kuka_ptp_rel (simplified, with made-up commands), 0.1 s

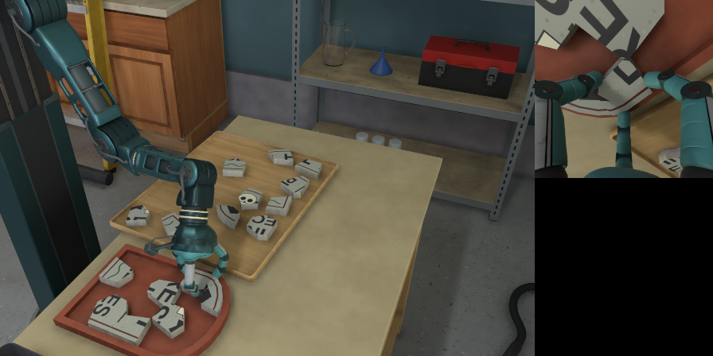R joints 12 30 70 -35 -79 -120, 556 -168 35, 0 0 -100, -30 95 -1, 57, tips 0 -37 152, 31 18 152, -32 19 152. Torso joints 718. Base. Camera 1062 -829 899, -36 72 -59, 90 44 -2

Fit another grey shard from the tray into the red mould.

PTP_REL {A1 -0.02, A2 0.05, A3 0.15, A4 0.01, A5 -0.18, A6 -0.10}
GRIP(43.6)
SET_thumb({thumb_x 0.0, thumb_y -6.0, thumb_z 1.0})
SET_index({index_x 5.0, index_y 3.0, index_z 1.0})
SET_middle({middle_x -5.0, middle_y 5.0, middle_z 1.0})
